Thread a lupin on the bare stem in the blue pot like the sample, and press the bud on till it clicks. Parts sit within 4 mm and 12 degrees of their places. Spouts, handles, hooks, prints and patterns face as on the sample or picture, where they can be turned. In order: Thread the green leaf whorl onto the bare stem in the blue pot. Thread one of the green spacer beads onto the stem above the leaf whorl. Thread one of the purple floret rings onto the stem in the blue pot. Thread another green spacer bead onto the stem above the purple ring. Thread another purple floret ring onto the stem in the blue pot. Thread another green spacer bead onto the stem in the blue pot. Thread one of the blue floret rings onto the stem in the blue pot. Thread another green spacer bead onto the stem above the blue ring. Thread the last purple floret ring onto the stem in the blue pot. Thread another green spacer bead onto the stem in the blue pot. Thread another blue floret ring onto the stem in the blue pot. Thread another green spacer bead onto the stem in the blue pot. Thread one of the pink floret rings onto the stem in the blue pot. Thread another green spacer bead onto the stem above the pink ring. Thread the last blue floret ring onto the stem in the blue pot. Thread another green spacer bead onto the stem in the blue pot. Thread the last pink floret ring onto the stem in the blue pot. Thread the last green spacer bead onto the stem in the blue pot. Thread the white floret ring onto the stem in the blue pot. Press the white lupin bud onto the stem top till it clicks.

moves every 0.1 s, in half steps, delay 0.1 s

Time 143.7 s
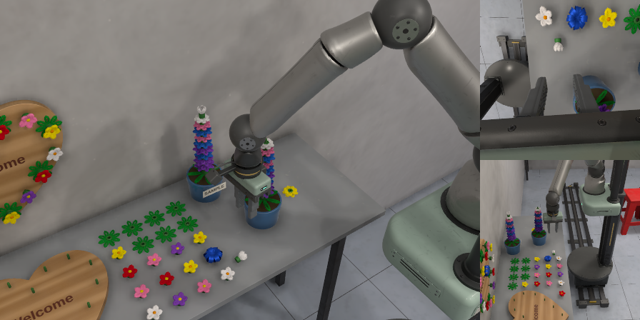C542 R505723453500600500437500578034e569600450

R492598489499506501500
R493598493499506501500
R497586497500506500500
R499572499501504501500
R497550500
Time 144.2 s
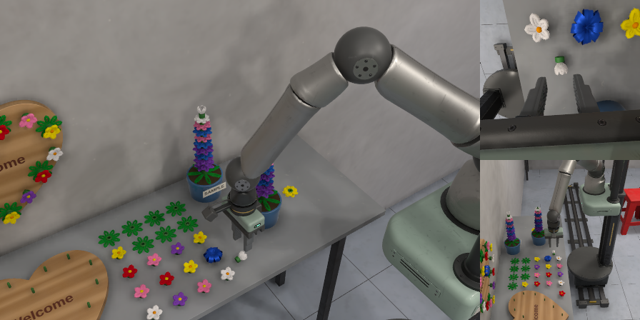C542 R503751450501600500442500582034e555616448

R500528500e489520508
R500512500
hold
hold
hold
R500506500500498500500
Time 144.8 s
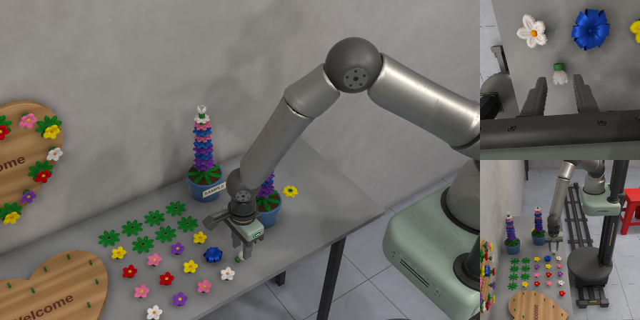C542 R503757450500600500443500582034e552622449

R500516500500494500500
R500524500
R500528500500498500500
R500524500
R501518501
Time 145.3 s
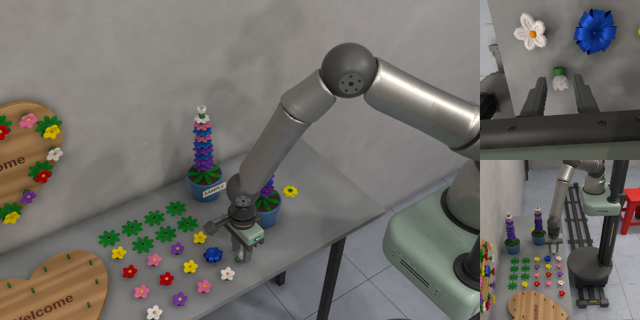C542 R503762450500600500440500580034e550625449

R501510501
R500506500500500500479
R500500500
hold
hold
